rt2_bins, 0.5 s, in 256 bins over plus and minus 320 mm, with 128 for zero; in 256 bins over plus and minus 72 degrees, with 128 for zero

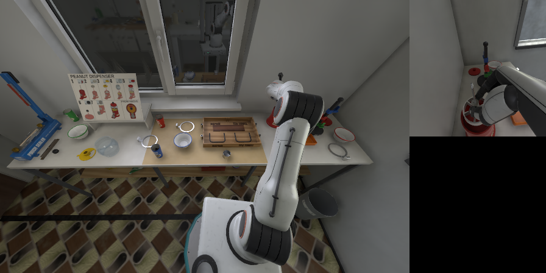R 850 -315 973, 60 -15 -78, -23 -97 1, 5, tips 21 47 177, 22 83 179, 9 64 89, -15 61 79, -31 59 72. Base. Camera 17 164 1589, 61 7 -79, 11 -99 0

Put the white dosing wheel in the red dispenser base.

0 128 128 113 128 128 128 255 128 128 128 128 128 128 128 128 128 128 128 128 128 128 128 128 128 128
